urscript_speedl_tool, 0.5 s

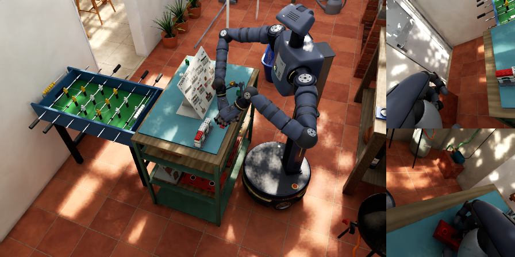R 108 1548 1433, -1 100 0, 22 0 -98, 26, tips 16 18 107, 16 76 108, 6 44 74, -10 40 66, -22 39 60. L 84 1208 1061, 0 100 0, 99 0 14, 35, tips 15 -12 111, 15 -81 112, 6 -43 74, -10 -40 66, -21 -39 59. Base. Camera 2437, -5 76 65, 100 7 0

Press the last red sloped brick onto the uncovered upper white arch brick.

speedl(in_tool([0.000, 0.000, 0.000, 0.00, 0.00, 0.00]), a=5) # right
rq_move(205) # right
set_thumb([0.002, 0.010, -0.001]) # right
set_index([0.003, -0.009, 0.000]) # right
set_middle([0.000, 0.000, 0.000]) # right
set_ring([0.000, 0.000, 0.000]) # right
set_little([0.000, 0.000, 0.000]) # right
speedl(in_tool([0.000, 0.000, 0.000, 0.00, 0.00, 0.00]), a=5) # left
rq_move(160) # left
set_thumb([0.000, 0.000, 0.000]) # left
set_index([0.000, 0.000, 0.000]) # left
set_middle([0.000, 0.000, 0.000]) # left
set_ring([0.000, 0.000, 0.000]) # left
set_little([0.000, 0.000, 0.000]) # left
set_base([0.000, 0.000, 0.000])
